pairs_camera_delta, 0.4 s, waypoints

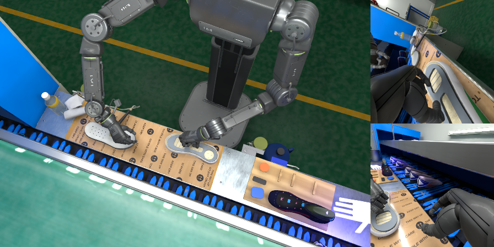R -212 57 1163, 59 24 77, 23 86 -45, 12, tips 13 22 105, 13 57 105, 6 36 62, -8 33 55, -18 32 50. L 15 99 1264, -13 69 71, 94 32 -14, 21, tips 14 -17 91, 14 -63 92, 5 -37 62, -9 -34 54, -18 -33 50. Base. Camera 1252, -2 -36 -93

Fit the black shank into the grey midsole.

R: position x=+0 y=+0 z=+0 grip=+1 thumb thumb_x=+0 thumb_y=+0 thumb_z=+0 index index_x=+0 index_y=+0 index_z=+0 middle middle_x=+0 middle_y=+0 middle_z=+0 ring ring_x=+0 ring_y=+0 ring_z=+0 little little_x=+0 little_y=+0 little_z=+0 | L: position x=+89 y=+51 z=-43 rotation rx=+6.4 ry=-14.1 rz=-25.7 grip=+11 thumb thumb_x=-1 thumb_y=+8 thumb_z=+0 index index_x=-1 index_y=-6 index_z=+0 middle middle_x=+0 middle_y=+0 middle_z=-1 ring ring_x=+0 ring_y=+0 ring_z=+1 little little_x=+1 little_y=+0 little_z=+0 | base forward=+0 left=+0 turn_left=+0.0
